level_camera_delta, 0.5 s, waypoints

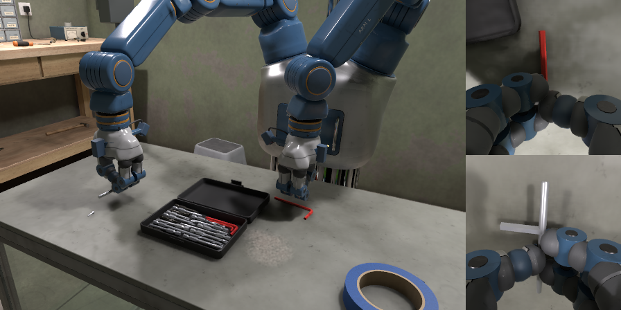R -222 315 628, 0 100 0, 85 0 -52, 0, tips 0 -10 108, 15 7 111, -15 7 111. L 135 315 607, 0 100 0, 59 0 81, 0, tips 0 8 106, 15 -5 110, -15 -6 110. Camera 1063, 1 37 93, 100 -2 0

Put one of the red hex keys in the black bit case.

R500494500500499500500t500504497i500497498m500497498 L500494500500499500500t500499501i500500500m500501499
